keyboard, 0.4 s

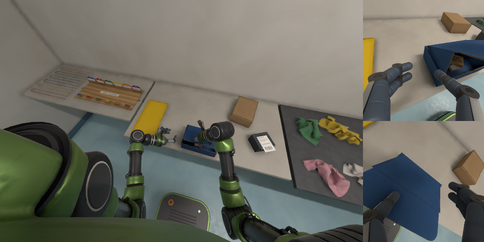R 140 672 378, 16 81 57, 86 -39 33, 99, tips 0 -58 145, 12 58 147, -12 58 146. L -63 753 420, 55 56 62, 76 -4 -64, 43, tips 0 30 145, 12 -30 146, -12 -30 146. Base. Head 15 55. Camera 1698, 0 82 57, 100 0 0

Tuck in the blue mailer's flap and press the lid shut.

R> a4 f20 s17 k2 e5 j4 thumb 0 1 0 L> d49 r11 w58 k16 q10 j10 x1
